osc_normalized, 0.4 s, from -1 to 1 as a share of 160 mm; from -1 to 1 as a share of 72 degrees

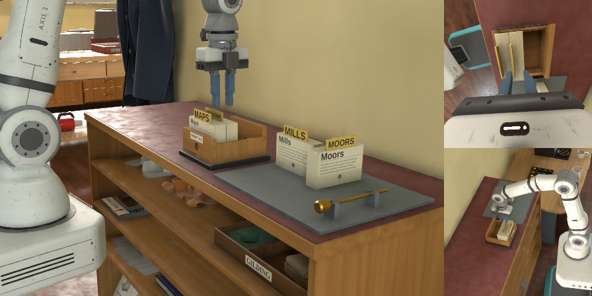R 500 -43 143, 1 0 -100, 99 -16 1, 23. Base. Camera -255 -933 354, 62 74 -27, 76 -65 0

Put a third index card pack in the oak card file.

[0.172, -0.660, 0.007, 0.000, 0.000, 0.000, 0.57, 0.000, 0.000, 0.000]
